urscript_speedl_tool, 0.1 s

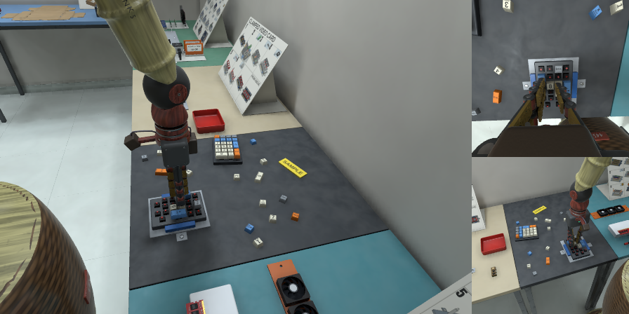R -112 494 470, 0 100 0, 27 0 -96, 23. Camera 552, 3 62 78, 100 -5 0

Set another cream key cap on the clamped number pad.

speedl(in_tool([0.005, -0.007, -0.020, 0.00, 0.00, 0.00]), a=5)
rq_move(241)
